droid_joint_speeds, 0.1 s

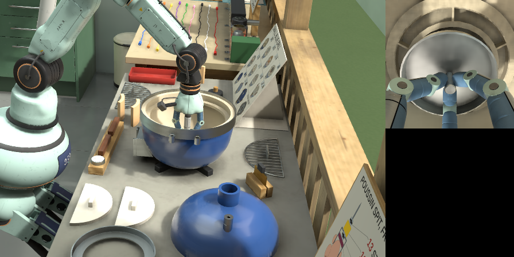R joints 14 16 104 4 49 -106, 441 -107 90, 0 1 -100, 0 100 1, 7, tips 0 -11 145, 10 6 146, -9 5 145. Torso joints 160. Base. Camera 482 -1634 901, -1 89 -46, 100 5 6

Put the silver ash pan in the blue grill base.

[-0.02, 0.09, -0.08, -0.02, 0.09, 0.03, 0.76, 0.000, 0.000, 0.000, 0.000, 0.000, 0.000, 0.000, 0.000, 0.000, 0.000, 0.000, 0.000, 0.00]
